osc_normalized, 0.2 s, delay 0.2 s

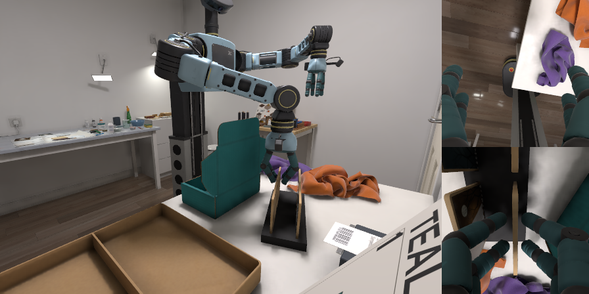R 489 -328 92, 0 0 -100, -98 -21 0, 15, tips 19 -17 131, 19 14 130, -19 15 130, -19 -15 131. L 506 84 320, 0 0 -100, 0 -100 0, 112, tips 19 66 131, 19 -66 131, -19 -66 131, -19 66 131. Base. Camera 643 -902 331, -50 83 -25, 86 52 -1

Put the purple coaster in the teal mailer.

[0.000, 0.000, 0.000, 0.000, 0.000, 0.000, 0.83, 0.000, 0.035, -0.001, 0.000, -0.030, 0.000, 0.000, -0.036, -0.001, 0.000, 0.036, -0.001, 0.000, 0.000, 0.000, 0.000, 0.000, 0.000, -1.00, 0.000, 0.000, 0.000, 0.000, 0.000, 0.000, 0.000, 0.000, 0.000, 0.000, 0.000, 0.000, 0.000, 0.000, 0.000]
